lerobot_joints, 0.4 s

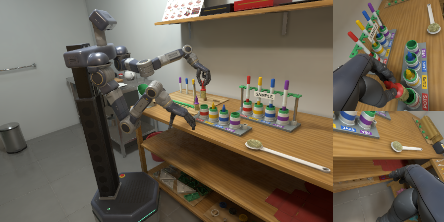R joints 12 26 15 109 10 -100 -22, 481 -322 130, 0 0 -100, 100 0 0, 96, tips 15 -12 123, 21 106 124, 4 106 125, -13 107 122, -28 104 102. L joints -45 89 78 73 -53 -80 -38, 627 52 246, -6 -20 -98, -97 25 1, 9, tips 15 -34 124, 24 -56 125, 7 -59 125, -10 -43 56, -22 -42 51. Torso joints 576. Base. Camera 520 -1315 602, -10 93 -36, 99 7 -9
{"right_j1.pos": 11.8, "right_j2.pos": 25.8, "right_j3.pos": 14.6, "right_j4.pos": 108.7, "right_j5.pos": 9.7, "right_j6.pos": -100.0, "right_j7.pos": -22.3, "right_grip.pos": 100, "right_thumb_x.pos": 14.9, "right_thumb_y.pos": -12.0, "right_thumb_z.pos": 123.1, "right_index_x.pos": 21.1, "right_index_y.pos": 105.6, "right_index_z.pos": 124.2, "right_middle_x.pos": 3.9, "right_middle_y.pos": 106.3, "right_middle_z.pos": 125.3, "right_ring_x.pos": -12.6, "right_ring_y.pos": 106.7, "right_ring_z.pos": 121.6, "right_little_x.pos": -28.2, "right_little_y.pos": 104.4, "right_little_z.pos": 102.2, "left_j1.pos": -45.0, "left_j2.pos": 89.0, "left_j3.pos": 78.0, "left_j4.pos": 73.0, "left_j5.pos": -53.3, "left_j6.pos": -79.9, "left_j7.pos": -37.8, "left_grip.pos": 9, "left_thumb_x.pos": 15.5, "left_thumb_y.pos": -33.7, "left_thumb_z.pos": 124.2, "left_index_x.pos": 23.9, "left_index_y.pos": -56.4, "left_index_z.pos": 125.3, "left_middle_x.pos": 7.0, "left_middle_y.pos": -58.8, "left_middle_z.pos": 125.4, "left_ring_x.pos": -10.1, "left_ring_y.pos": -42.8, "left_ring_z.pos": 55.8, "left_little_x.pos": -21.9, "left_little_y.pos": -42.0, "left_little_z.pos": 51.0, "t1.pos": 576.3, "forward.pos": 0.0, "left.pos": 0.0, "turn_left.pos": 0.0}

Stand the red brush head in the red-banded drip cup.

{"right_j1.pos": 11.9, "right_j2.pos": 26.4, "right_j3.pos": 14.5, "right_j4.pos": 108.9, "right_j5.pos": 9.6, "right_j6.pos": -100.9, "right_j7.pos": -22.2, "right_grip.pos": 100, "right_thumb_x.pos": 14.9, "right_thumb_y.pos": -12.0, "right_thumb_z.pos": 123.1, "right_index_x.pos": 21.1, "right_index_y.pos": 105.6, "right_index_z.pos": 124.2, "right_middle_x.pos": 3.9, "right_middle_y.pos": 106.3, "right_middle_z.pos": 125.3, "right_ring_x.pos": -12.6, "right_ring_y.pos": 106.7, "right_ring_z.pos": 121.6, "right_little_x.pos": -28.2, "right_little_y.pos": 104.3, "right_little_z.pos": 102.2, "left_j1.pos": -46.8, "left_j2.pos": 86.0, "left_j3.pos": 81.2, "left_j4.pos": 72.9, "left_j5.pos": -51.0, "left_j6.pos": -75.5, "left_j7.pos": -38.7, "left_grip.pos": 0, "left_thumb_x.pos": 17.5, "left_thumb_y.pos": -53.6, "left_thumb_z.pos": 117.2, "left_index_x.pos": 21.3, "left_index_y.pos": -46.5, "left_index_z.pos": 121.4, "left_middle_x.pos": 6.1, "left_middle_y.pos": -48.7, "left_middle_z.pos": 120.5, "left_ring_x.pos": -10.2, "left_ring_y.pos": -43.1, "left_ring_z.pos": 55.4, "left_little_x.pos": -21.5, "left_little_y.pos": -42.0, "left_little_z.pos": 51.0, "t1.pos": 572.2, "forward.pos": 0.0, "left.pos": 0.0, "turn_left.pos": 0.0}
